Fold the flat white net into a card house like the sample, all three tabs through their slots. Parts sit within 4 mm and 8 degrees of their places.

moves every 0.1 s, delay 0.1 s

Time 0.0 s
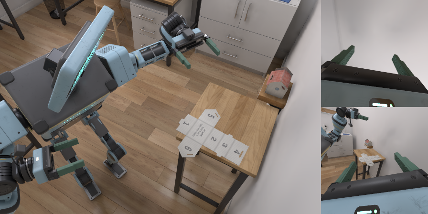C552 R438669339590507543542462418110e350730299 L538639411548506412588490547110e516697506

hold
B500501501
B501505504
B503510507
B504515511
B505519514
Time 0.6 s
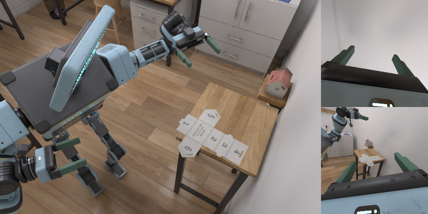C552 R441669341589507545544462419110e356730300 L541639415549506413587490548110e518697510

B506523517
B506526520
B507530523
B508533525
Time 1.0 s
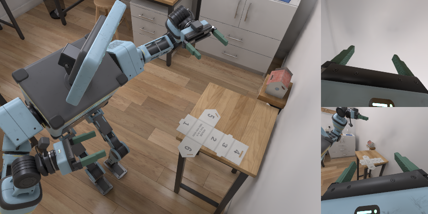C552 R456669350587507549548462421110e374730304 L551639428554507416584490553110e523697524

B508535526
B508536527
B509537527
B509537528
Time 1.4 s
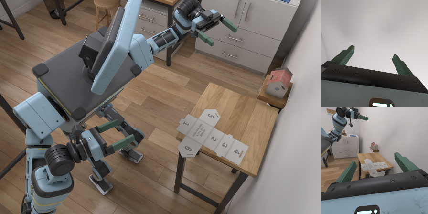C552 R476669364582507556554462425110e399730311 L564639450560506421580490560110e529697542

B509536528
B508535527
B508534525
B508532524
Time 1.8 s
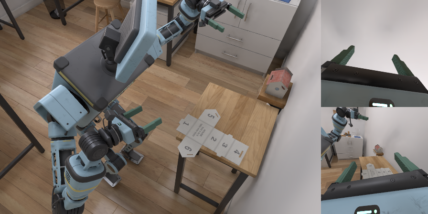C552 R495669379577507563560462430110e422730320 L576639472567507426574490566110e533697562

B507529522
B506526520
B505522516
B505518513
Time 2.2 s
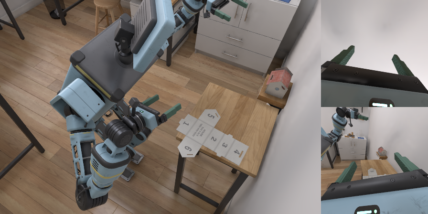C552 R510669393573507568565462434110e439730329 L584639491571506430570490571110e535697576

B504513510
B502508507
B501504503
hold
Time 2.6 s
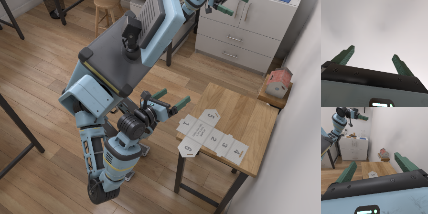C552 R515669398571507570567462436110e445730332 L587639499573506432568490573110e536697581

hold
hold
hold
hold
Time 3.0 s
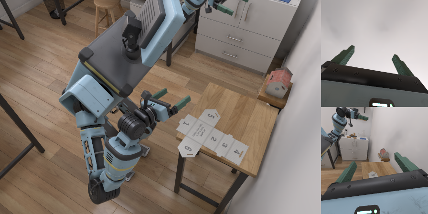C552 R515669398571507570566462436110e445730332 L587639498573506432568490573110e536697581

R498509498503500510494 L500508491496504505496
R495518496507499522484 L500518482492508511488
R492525493511500531500 L498526474489512517500
R489530492514501537490 L496529470487514520492
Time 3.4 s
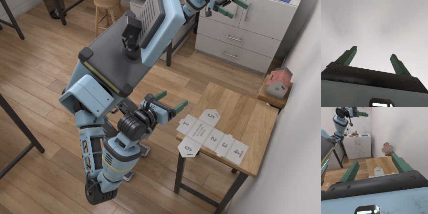C552 R513675397567520571574488434094e441727329 L587646492564509424576508565098e537700580

R486531491515503540500 L495530470486514523500
R486529491515504540490 L493529471486513524492
R485528491515505540500 L491527472487512524500
R484527491515507540490 L491526473488512525491
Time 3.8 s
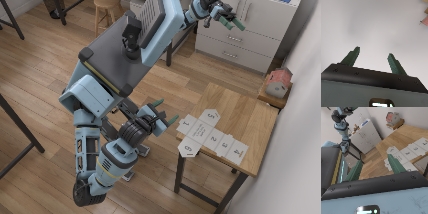C552 R507688393553539575559546434074e431723326 L584658479544511411577547544082e539708577

R484524491515509539500 L490526474489511526500
R485522492515510539490 L489525475490510526491
R485521492515510539500 L488524476491510527500
R486520493515511538490 L488524477492509528490
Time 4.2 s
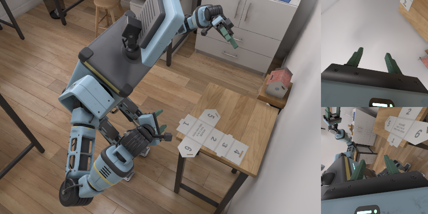C552 R500698389537548579510583445054e421718324 L579670467524510404556580523064e541714574

R487518494515513538500 L488524477494508528500
R488517495515513537490 L487524477495508528490
R489516496516514537500 L487524477497508529500
R491515496516515537490 L486524477499508529488
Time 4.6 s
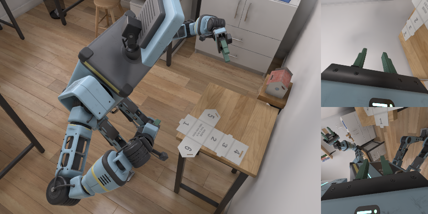C552 R495706387526546585453583470034e412714324 L574680457508510401518598511044e543719569

R493515496516515536500 L485525477501508529500
R494515497516516536489 L485526477502508529488
R496514498516516536500 L485527477505507528500
R498514498517517536493 L484529477508507528488
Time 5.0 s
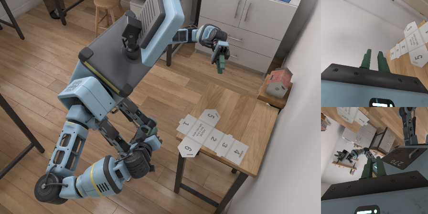C552 R492712386524538589412547503013e405709325 L567692447491513401476596515020e547724563

R500514499517517535500 L484530476511507527500
R502514499517518534495 L484531476513506526494
R504515499518519534500 L484533477516505524500e514500479
R505516499518519534500 L484535478519505523500e515498477
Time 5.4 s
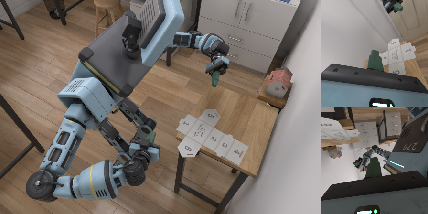C552 R493719385531527591407492535000e399705325 L560706436475525406443575535000e552726553

R506517499519519533500 L487536480523504520500
R508517499519520532500 L489538481525502517500
R509517499519521531500 L492537482527500513500
R510518499520522530500 L494536484528498510500
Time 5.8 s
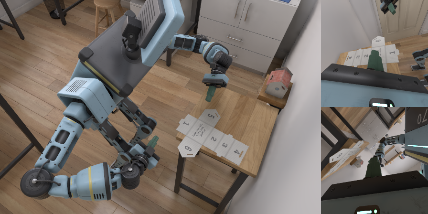C552 R496726385547520586437439548000e395701326 L555722428462548421429540558000e559725540

R511519499521522530500 L498534487529496506500
R511519499522523529500 L502532490529494503500
R511518499522524528500 L505528492528493499500
R511517500521524526500 L507522494525493497500
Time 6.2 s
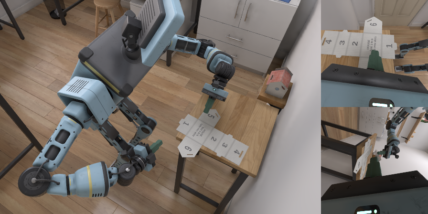C552 R501735384566519573488407535000e393700327 L555736423464576445423509563000e565719525

R509514500518521522500 L506515496518494497500
R507511500514516516500 L505509498512495497500
R504506501508509509500 L503504499506497498500
hold
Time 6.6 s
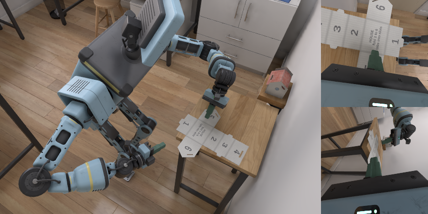C552 R504740384577522560518403514000e393701327 L557741421471586459418500558000e567716517

hold
hold
L500500500
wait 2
L501512500
L502523500500499500500
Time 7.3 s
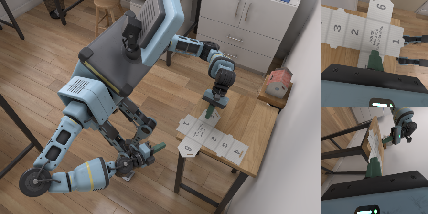C552 R504740385577523559518403514000e393701327 L557741421471586459418500558000e567717518

L502523500
L501516500
L500512500e499503502
L499509499e500500501
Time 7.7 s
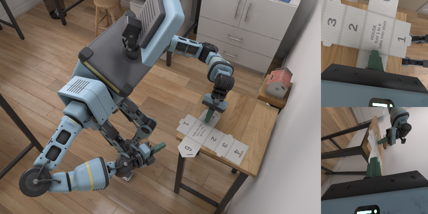C552 R504740384577523559518403514000e393701327 L558750421471586459418500557000e566720519

L496507495499499501500
L492507488498498502500
L484507479496498504500
L480507474495498505500
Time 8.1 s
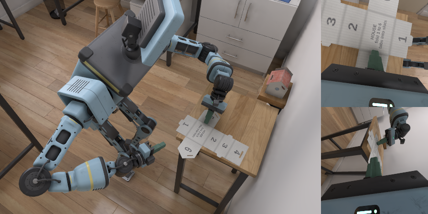C552 R504740385577523559518403514000e393701327 L556750418471584455417501555000e565721517

L483507478496498504500
L489506486497498503500
L494500492496497503500
L496495494495496503500
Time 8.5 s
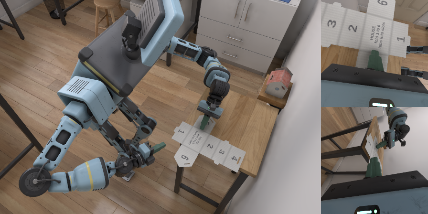C552 R504740385577523560518403514000e393701327 L550750411468579448415500553000e564725514

L494494491493497504500
L492498488491499505500
L494505490493500504500
L498508494496500502500
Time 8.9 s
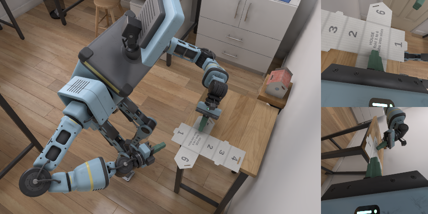C552 R504740385577523560518403514000e393701327 L547749407465571439413500550000e562729515

L499509497
L499512500
hold
hold
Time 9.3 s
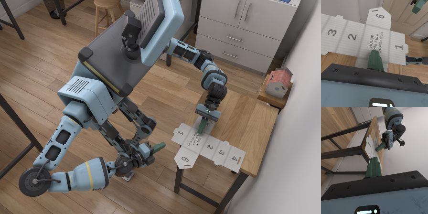C552 R504739385577523559518403514000e393701327 L547749405465568436413502550000e561730515

hold
R503509502499500497500
R506518505497499493500
R509526507495497489500
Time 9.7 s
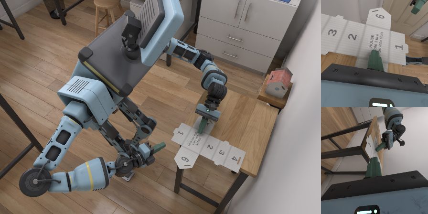C552 R504742385578521559515402515000e394706328 L547749405465568436413502550000e561730515

R511531509493497488500
R513531513494497488500
R515526517495497489500
R517514523496498494500
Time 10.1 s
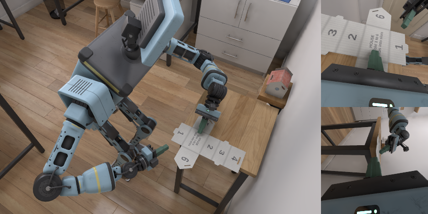C552 R509755390578512562496403524000e398726333 L547749405465568436413502550000e561730515

R518500525
R513486517498499501500
R505478507497497503500
R503476501497497504500
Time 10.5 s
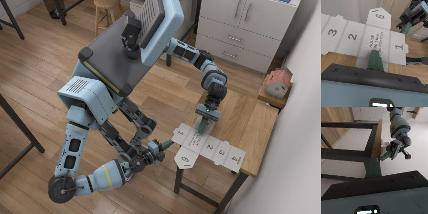C552 R515753399577513563493404528000e407725329 L547749405465568436413502550000e561730515

R506478497497497504500
R508481495497497504500
R511483494497497503500
R515485491497497503500 L499512501
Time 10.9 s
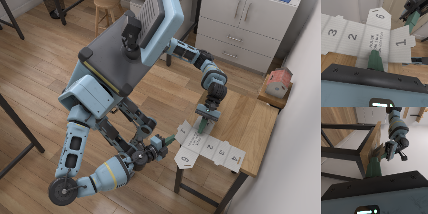C552 R518744398573520566497405532000e415711323 L547749405465568436413502550000e561730515

R520488489496497504500
R522491488497497504500
R523496487498498502500
R519500489
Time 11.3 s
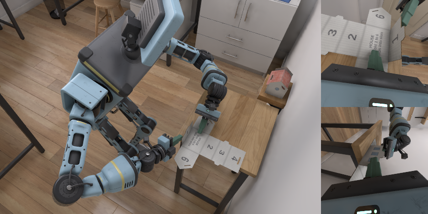C552 R526740394568527568501407537000e424702321 L547749405465568436413502550000e561730515

R511501494
hold
R501500499
hold
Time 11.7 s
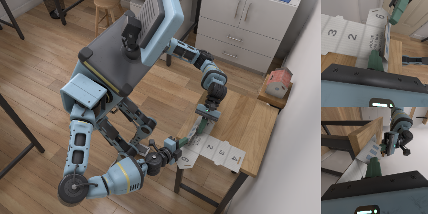C552 R529740391568528568501407537000e426703321 L547749405465568436413502550000e561730515

hold
R493494489
R489488478501500500511e479487499
R504488470507500500500e492495500
R526491468515500500525e512510501
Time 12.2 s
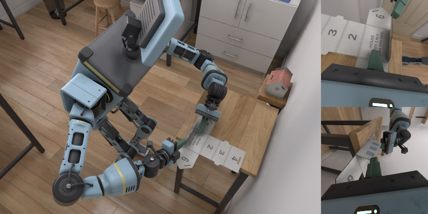C552 R526736385568526568501406535006e421700320 L547749405465568436413502550000e561731515

R541495468520499500500
R548498470521499500506
R549504471517500500500
R548509471511500500500
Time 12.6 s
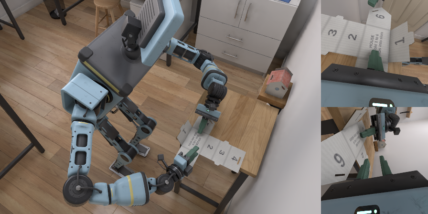C552 R544734372567506574500400508030e436709322 L547749405465568436413502550000e561730515

R547515471506500500500
R545519473
R539528480
R534536490
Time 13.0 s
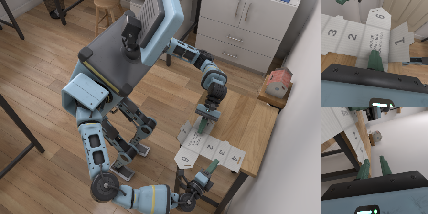C552 R563741360567499574500400500030e457716330 L547749405465568436413502550000e561730515

R527529504
R522515516
R516506517
R511504512500501501469
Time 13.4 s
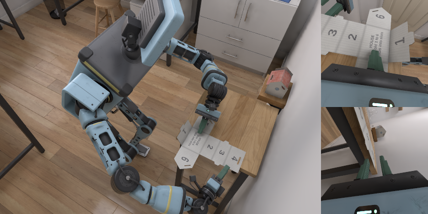C552 R574750363567500574500400500030e468721338 L547749405465568436413502550000e561730515

R506502506
hold
hold
hold
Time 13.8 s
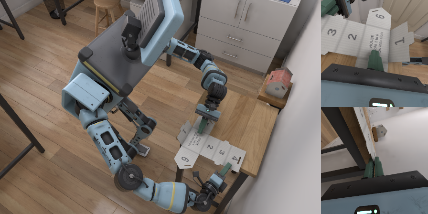C552 R576751365567500574500400500001e469722338 L547749405465568436413502550000e561730515

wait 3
R501501499
hold
hold
R501497499496500494500
R500491499493500487500
R499487500490500481500
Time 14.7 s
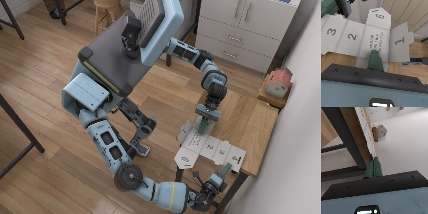C552 R576749365567499574494400504001e468722338 L547749405465568436413502550000e561730515

R498484500487500477500
R496482501487500475500
R495483502487500475500
R494483503487500476500
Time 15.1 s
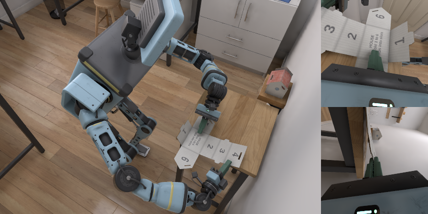C552 R575742366565490575461411522001e466724338 L547749405465568436413502550000e561730515

R493483503487500476500
R491483504486500475500
R490484505486500475500
R489485506487499476500
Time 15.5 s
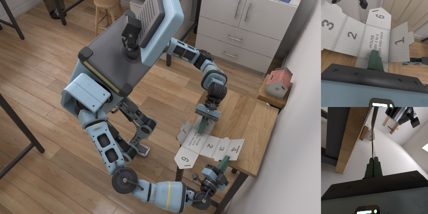C552 R571734368560483578432437539001e464725337 L547749405464568436413502550000e561730515

R488486506487499476500
R487487507487500475500e494500496
R486488507486500475500e494500496
R485488507486499475500e494502497
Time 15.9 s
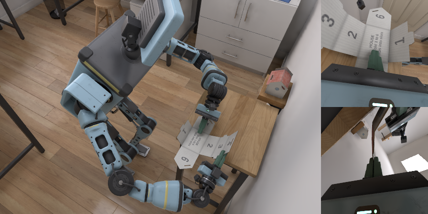C552 R566728371553479582416475548001e461725335 L547749405464568436413502550000e561730515

R485490508487499475500e493502498
R484492508487500476500
R483492509487500475500
R482494509486499475500
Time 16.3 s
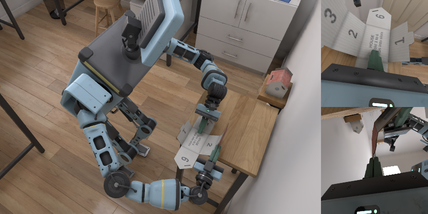C552 R559723375545478587414517549001e457726334 L547749405465568436413502550000e561730515

R482495509487499475500
R482498509487499475500
R481498510487499475500
R480499510487499476500
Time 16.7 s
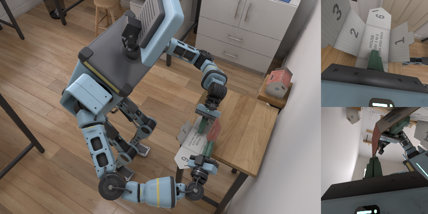C552 R551721380537482591428557541001e452728333 L547749405464568436413502550000e561731515

R479501510487499476500
R479504510487499475500
R479506510487499475500
R479508510486499475500
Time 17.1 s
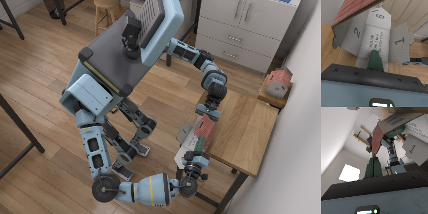C552 R541722385532489594455586526001e446729332 L547749405464568436413502550000e561731515

R479510510486499475500
R479513510487499476500
R480515509487499476500
R483516508487499477500
